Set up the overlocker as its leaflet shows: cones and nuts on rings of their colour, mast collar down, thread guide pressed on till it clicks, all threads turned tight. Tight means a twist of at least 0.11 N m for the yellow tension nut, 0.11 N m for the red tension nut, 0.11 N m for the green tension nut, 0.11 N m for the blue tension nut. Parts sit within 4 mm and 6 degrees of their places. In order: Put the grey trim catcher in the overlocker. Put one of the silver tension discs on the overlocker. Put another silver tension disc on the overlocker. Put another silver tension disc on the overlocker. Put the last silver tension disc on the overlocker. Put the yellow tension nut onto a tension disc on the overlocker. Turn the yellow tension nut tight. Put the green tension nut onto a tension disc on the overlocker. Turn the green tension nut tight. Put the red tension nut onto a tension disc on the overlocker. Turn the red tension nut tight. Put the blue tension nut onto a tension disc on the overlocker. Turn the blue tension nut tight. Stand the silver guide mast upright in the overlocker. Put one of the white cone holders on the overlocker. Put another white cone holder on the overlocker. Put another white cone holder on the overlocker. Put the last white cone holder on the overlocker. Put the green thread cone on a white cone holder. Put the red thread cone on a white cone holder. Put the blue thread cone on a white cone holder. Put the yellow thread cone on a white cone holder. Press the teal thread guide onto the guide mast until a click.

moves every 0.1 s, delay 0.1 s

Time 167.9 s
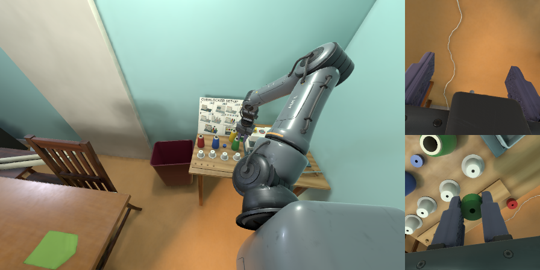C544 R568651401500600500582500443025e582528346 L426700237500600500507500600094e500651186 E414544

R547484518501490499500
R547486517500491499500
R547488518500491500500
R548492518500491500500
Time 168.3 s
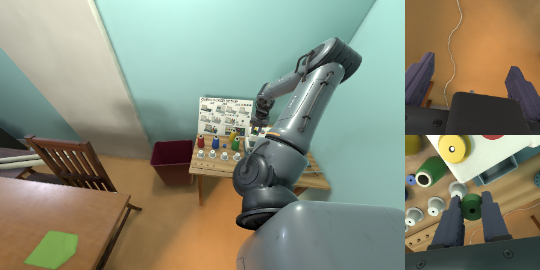C544 R589644408500600500590500456025e582528346 L426700237500600500507500600094e500651186 E414544

R549495518500492500500
R546500517501493500500
R542505516501493499500
R528511511500495499500
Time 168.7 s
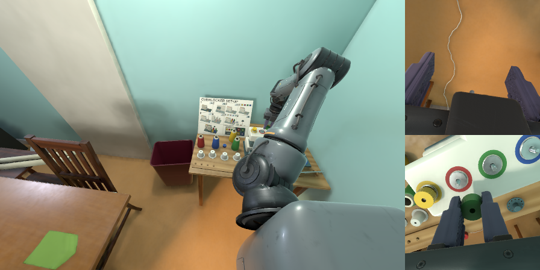C544 R610643416499600500594501467025e583536351 L426700238500600500507500600094e500651186 E414544

R514514505
R505510502
hold
hold
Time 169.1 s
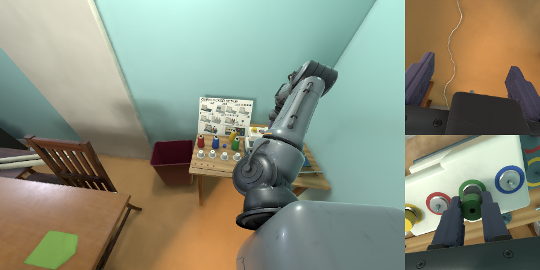C544 R616647419500600500595500470025e583541353 L426700237500600500507500600094e500651186 E414544

hold
R500502499
R500503499
R499504500
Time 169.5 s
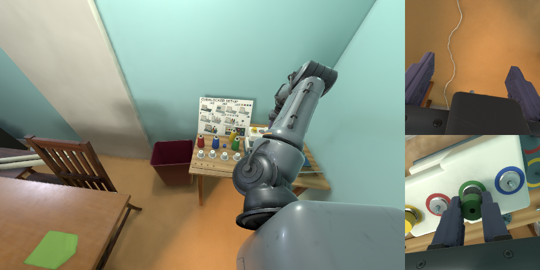C544 R616647418500600500595500470025e584541353 L426700238500600500507500600094e500651186 E414544

R500505500
R500504500
hold
hold
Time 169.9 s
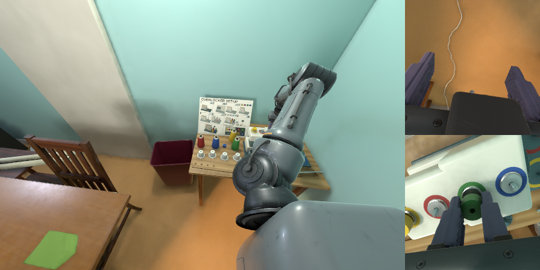C544 R616649418500600500595500470025e584542353 L426700237500600500507500600094e500651186 E414544

hold
R500503500
R500506500
R500506500
R500505500500503500500
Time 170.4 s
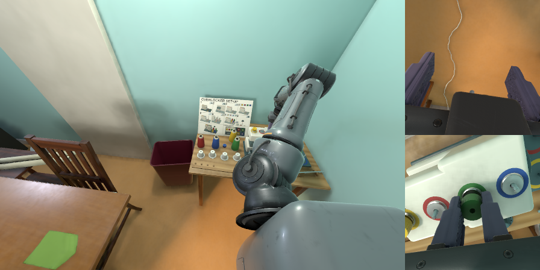C544 R616651418500600500595500470025e584544353 L426700237500600500507500600094e500651186 E414544

R500503500500520500500
R500502500500540500500
R500502500500549500500
R500502500500550500500
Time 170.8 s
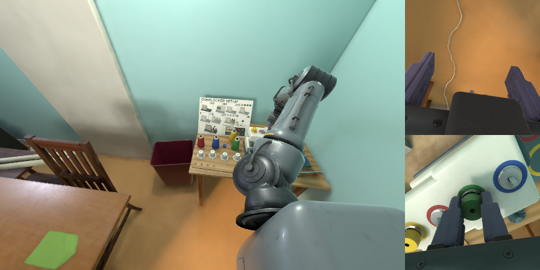C544 R616651418500600500576500435025e587546352 L426700238500600500507500600094e500651186 E414544

R500502500500550500500
R500502500500550500500
R500502500500550500500
R500502500500551500500
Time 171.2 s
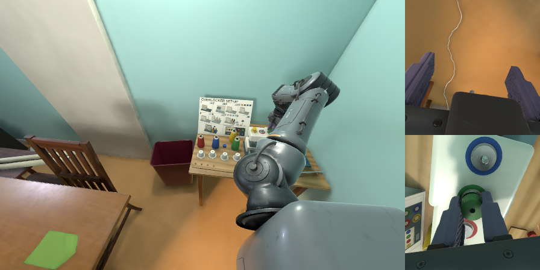C544 R616651418500600500511500401025e591551351 L426700238500600500507500600094e500651186 E414544

R500502500500551500500
R500502500500550500500
R500502500501550500500
R500502500500551500500
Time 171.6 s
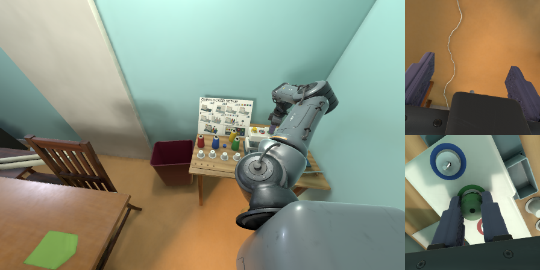C544 R616651418500600500439500421025e594557350 L426700238500600500507500600094e500651186 E414544

R500502500500551500500
R500502500500550500500
R500502499500550500500e502506499
R500502499500550500500e501500499
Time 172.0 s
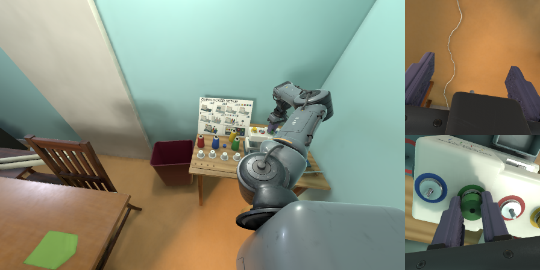C544 R616651419500600500401500485025e595562350 L426700238500600500507500600094e500652186 E414544

R500502499500550500500e500500500
R499502499500547500511e500500500
R499502499500530500500
hold
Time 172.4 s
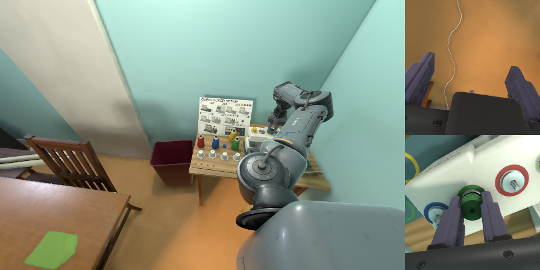C544 R616651418500600500415500552025e595562349 L426700238500600500507500600094e500651186 E414544

hold
R500501500
hold
hold
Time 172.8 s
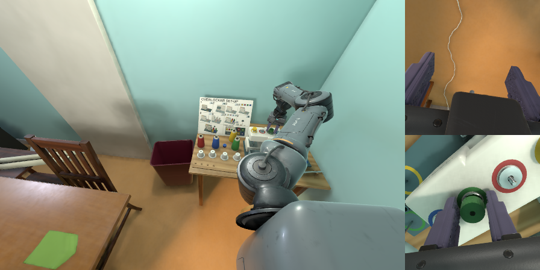C544 R616652418500600500417500556036e595562350 L426700238500600500507500600094e500651186 E414544

hold
hold
R500500500500478500500
R500499500500456500500
R500500500500449500500
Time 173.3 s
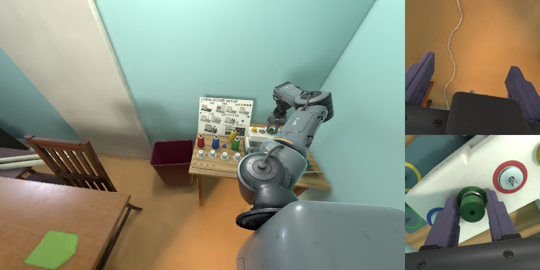C544 R616652418500600500406500535036e595560350 L426700237500600500507500600094e500651186 E414544

R500500500500449500500
R500500500500449500500
R500500500500449500500
R500500500501449500500
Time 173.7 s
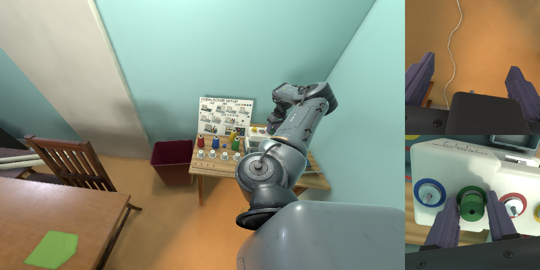C544 R616652418500600500409500458036e592554351 L426700238500600500507500600094e500651186 E414544

R500500500501449500500
R500500500500448500500
R500500500500448500500
R500500500500449500500
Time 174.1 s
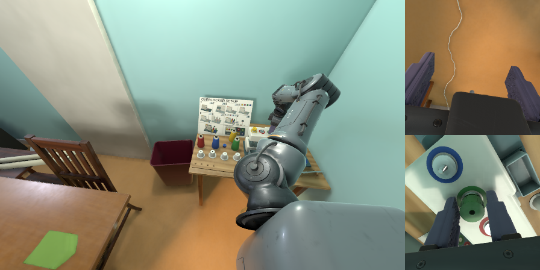C544 R616652419500600500466500406036e589548352 L426700237500600500507500600094e500651186 E414544

R500500500500449500500
R500500500501449500500
R500500500501449500500
R500499500500449500500
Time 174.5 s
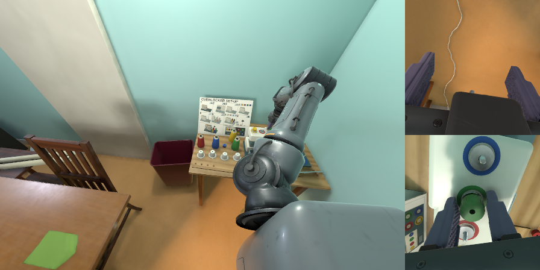C544 R616652418500600500543500410036e584544353 L426700238500600500507500600094e500651186 E414544

R500500500500449500500
R500500501500449500500
R500500500500449500500
R500500500501449500500
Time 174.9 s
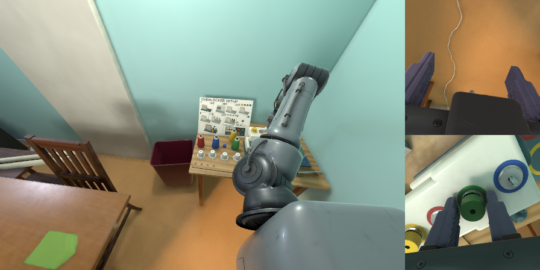C544 R616652419500600500594500467036e579542356 L426700237500600500507500600094e500651186 E414544

R500500500501449500500
R500500500500449500500e496501503
R500500500500449500500e501501500
R500500500500449500500e501500500
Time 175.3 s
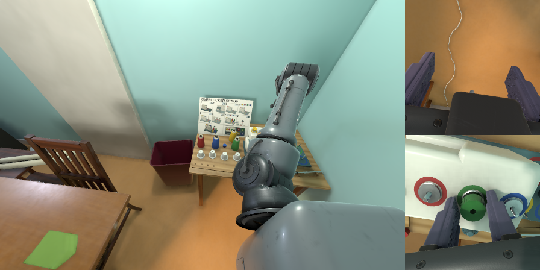C544 R616652418500600500590500544036e576542358 L426700238500600500507500600094e500652186 E414544

R501500500500449500500e500500500
R500500500500449500500e500500500
R500500500500452500500e499501501
R500500500500470500500
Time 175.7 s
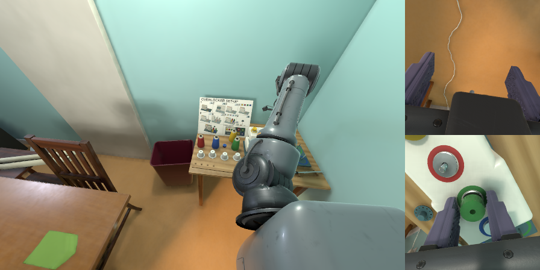C544 R616652418500600500533500594036e576542358 L426700237500600500507500600094e500652186 E414544

hold
hold
R500500500500500500464
hold
hold
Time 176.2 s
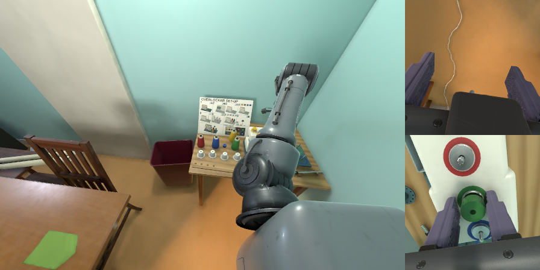C544 R616651418500600500516500599036e576542358 L426699237500600500507500600094e500651186 E414544

hold
hold
hold
R500500500500504500500
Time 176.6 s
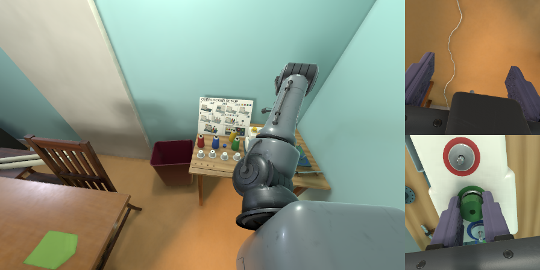C544 R616651418500600500516500599027e576542358 L426699238500600500507500600094e500651186 E414544

R500500500500523500500
R500500500500543500500
R500500500500552500500
R500500500500554501500
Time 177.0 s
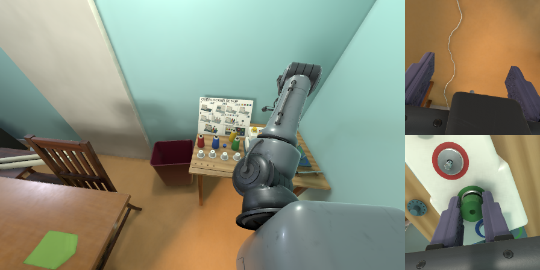C544 R616651419500600500557500582027e579542356 L426699238500600500507500600094e500651186 E414544

R500500500500554501500
R500500500500554500500
R500500500500554500500
R500500500500553501500
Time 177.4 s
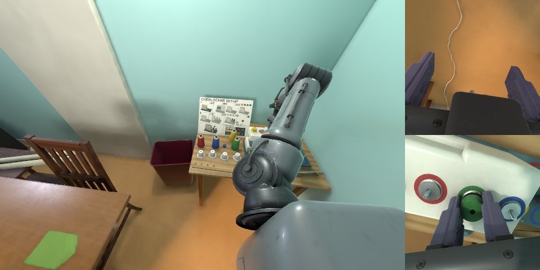C544 R616651418500600500599500512027e584544353 L426699238500600500507500600094e500651186 E414544

R500500500500553500500e514511494
R500500500500554500500
R499500500500554501500
R500500500500553500500
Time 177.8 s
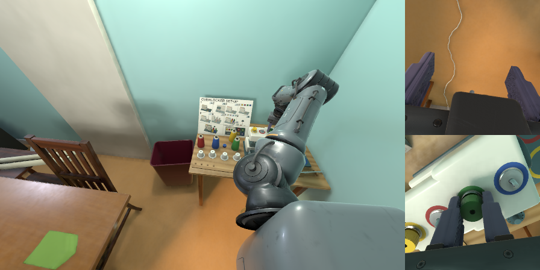C544 R616652418500600500576500435027e590549351 L426700238500600500507500600094e500651186 E414544

R500500500500553500500
R500500500500554500500
R499500500500554500500
R499500500500554500500
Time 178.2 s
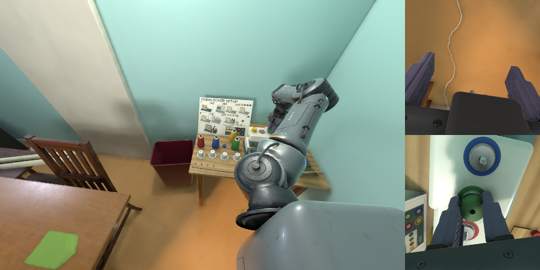C544 R616652418500600500504500400027e593556350 L426700238500600500507500600094e500651186 E414544

R500500500501553500500
R500500500501553500500
R500500500500554500500
R499500500500554500500e502505499
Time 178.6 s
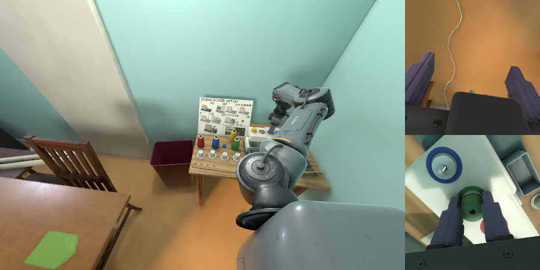C544 R616652418500600500430500429027e595562350 L426700238500600500507500600094e500651186 E414544

R499499500501554500500e502500498
R500499500500554500500e502500498
R500499500500554500500e500496499
R500499500500553500500e501496498
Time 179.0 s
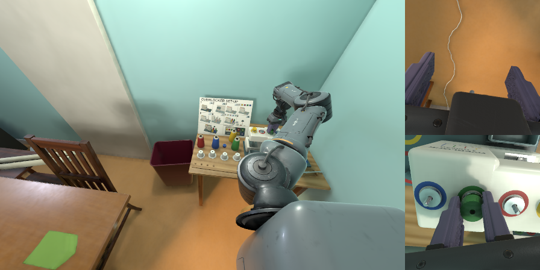C544 R616652418500600500400500504027e595562350 L426700237500600500507500600094e500652186 E414544

R500499500500554500500e501500499
R500499500500554500500
R500499500500554500500
R500499500500550500510
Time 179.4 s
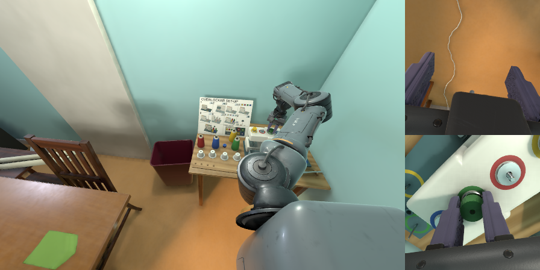C544 R616652418500600500435500576027e595565350 L426699237500600500507500600094e500651186 E414544

R500499500500531500509
hold
hold
hold
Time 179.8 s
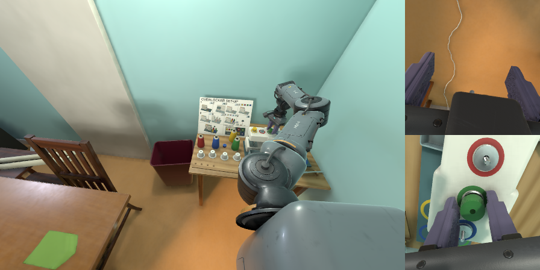C544 R616651418500600500468500595036e596567350 L426699238500600500507500600094e500651186 E414544

R499500500500500500500
hold
R500500500
hold
R500500500500496500500
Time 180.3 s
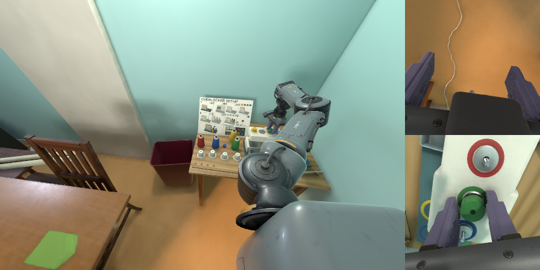C544 R616651418500600500468500595036e596567350 L426699238500600500507500600094e500651186 E414544

R500500500500477500500
R500500501500457500500e498486500
R500500501500449500500
R500500500500447500500
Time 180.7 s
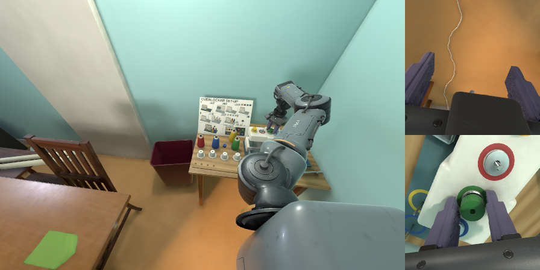C544 R616651419500600500431500572036e595562350 L426700237500600500507500600094e500652186 E414544

R500500500500447500500
R500500499500447500500
R500500500500447500500
R501500500500448500500
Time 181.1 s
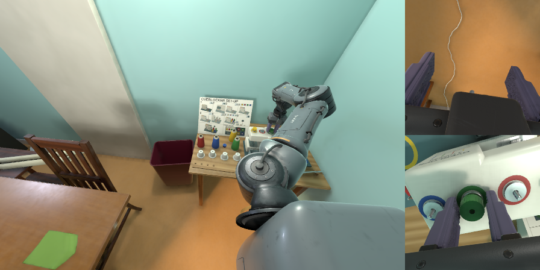C544 R616651418500600500400500499036e593556350 L426699238500600500507500600094e500651186 E414544

R500500500500448500500
R500500500500447500500
R500500500501447500500
R500500500501447500500
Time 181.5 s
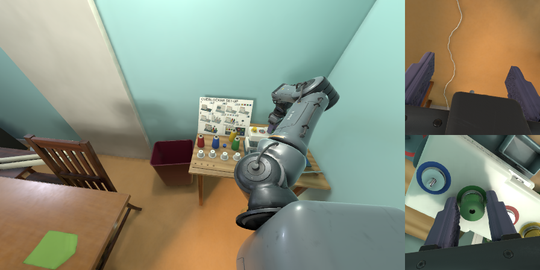C544 R616651419500600500432500427036e590550351 L426699238500600500507500600094e500651186 E414544

R500499500500447500500
R500500500500448500500
R500500500500448500500
R500500500500447500500
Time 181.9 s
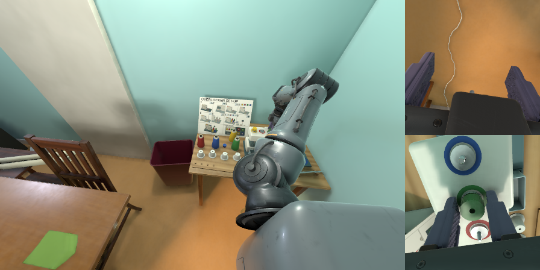C544 R616651418500600500506500400036e586545353 L426699238500600500507500600094e500651186 E414544

R500500501501447500500
R500500500500448500500
R500500500500448500500
R500500500500447500500
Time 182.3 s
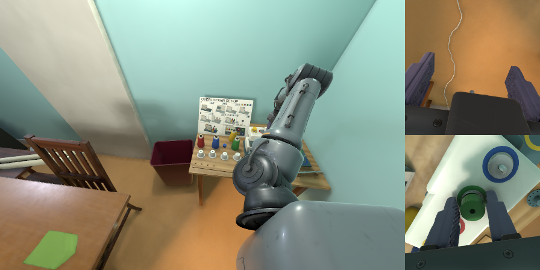C544 R616651418500600500577500436036e581542355 L426699237500600500507500600094e500651186 E414544

R501499500500447500500
R500500500500448501500
R500500500500448501500e495499502
R500500500501447500500e499499501
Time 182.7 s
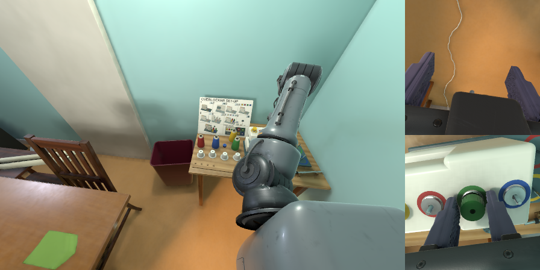C544 R616651418500600499599500512036e577542358 L426699238500600500507500600094e500651186 E414544

R500500500501447500500e500499500
R500500500500447500500e500500500
R500500500500447500500e501500500
R500500500500451500500e500500500
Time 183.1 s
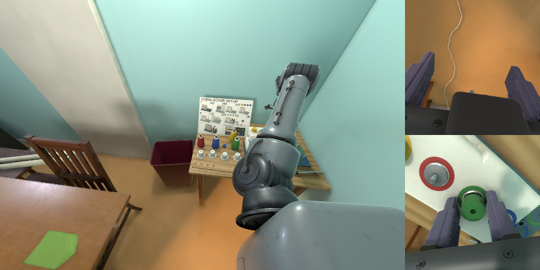C544 R616652418500600500559500580036e576542358 L426699237500600500507500600094e500651186 E414544

R500500500500470500500
R500500500500490500500
hold
R500500500500500500464
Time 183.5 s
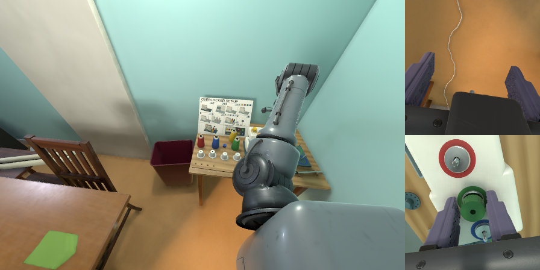C544 R616652418500600500526500597036e576542358 L426700238500600500507500600094e500651186 E414544

hold
hold
hold
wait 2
R500500500500504500500
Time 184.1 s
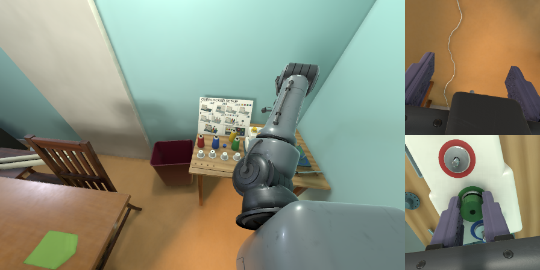C544 R616652419500600500526500597026e576542358 L426700238500600500507500600094e500651186 E414544

R500500500500523500500
R500500500500543500500
R500500500500552500500
R500500499500554500500
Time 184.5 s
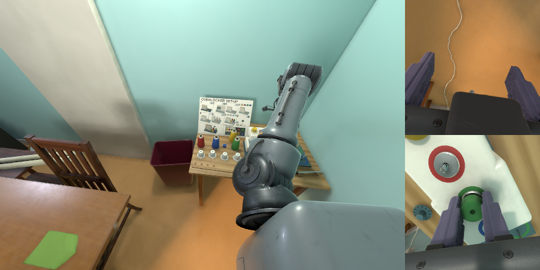C544 R616652419500600500565500576026e579542356 L426700238500600500507500600094e500651186 E414544

R500500499500554500500
R500500499500554500500
R500500499500554500500
R500500499500554500500
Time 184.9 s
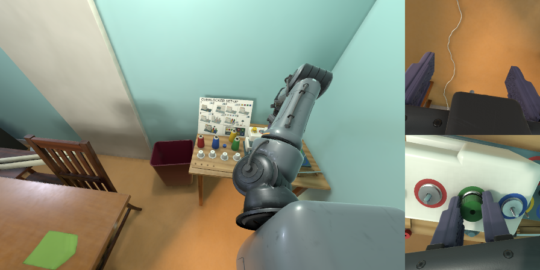C544 R616652419500600500600500503026e584544353 L426700238500600500507500600094e500651186 E414544

R500500499500553501500
R499500499500553501500e514513494
R499500499500554500500
R499499499500554501500
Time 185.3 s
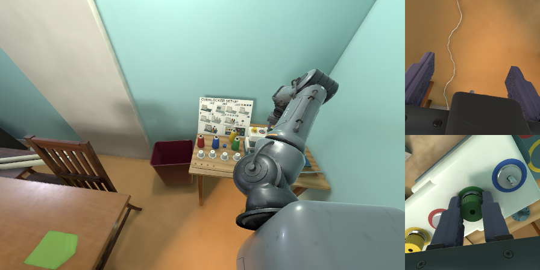C544 R616652419500600500570500429026e590550351 L426700238500600500507500600094e500651186 E414544

R499499500500554501500
R499499500500554500500
R499499500500554500500
R499499500501554500500
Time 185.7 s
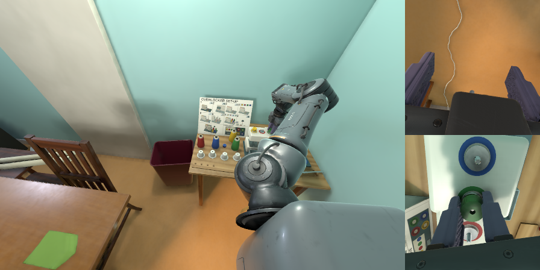C544 R616652418500600500495500400026e593556350 L426700237500600500507500600094e500651186 E414544

R499499500501554500500
R499499500500553501500
R499499500500554501500e503510499
R499499500501554500500e502505499
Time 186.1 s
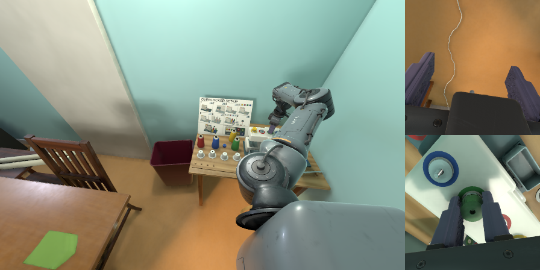C544 R616652418500600500423500436026e595562350 L426700237500600500507500600094e500651186 E414544

R499499500500553500500e501500499
R499499500500553500500e501499499
R499499500501554500500e501500499
R500499500500554500500e501499499
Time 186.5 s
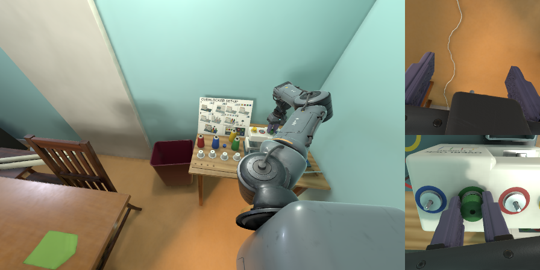C544 R616652418500600500401500514026e595562350 L426700238500600500507500600094e500651186 E414544

R500499500500554500500e500500500
R500499501500554500500
R500499500500554500500
R500499500500550500510
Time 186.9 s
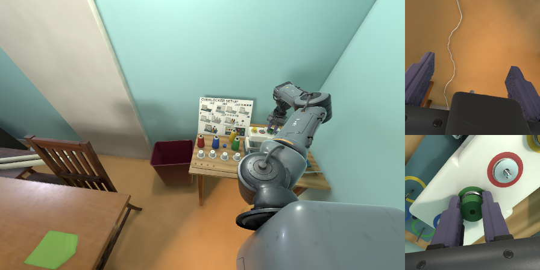C544 R616652418500600500443500582026e596565350 L426700237500600500507500600094e500651186 E414544

R500499500500531500500
hold
R500499500500501500500
hold
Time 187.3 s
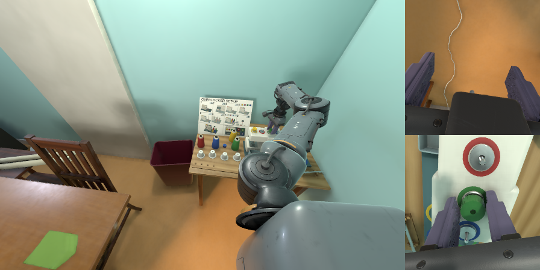C544 R616652418500600500478500598036e596567350 L426700237500600500507500600094e500651186 E414544

hold
R500500501501477500500e501491498
R500500501501454500500
R501500500500447500500
R500500500500446500500
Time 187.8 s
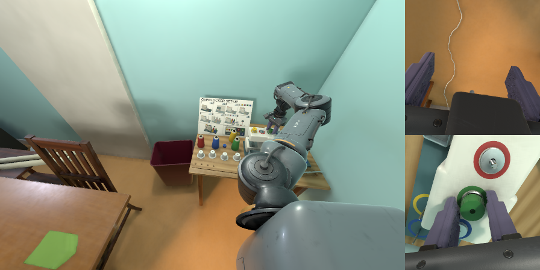C544 R616652418500600500438500578036e595563350 L426700238500600500507500600094e500651186 E414544

R500500500500446500500
R500500500500446500500
R500500500500446500500
R500499500500447500500
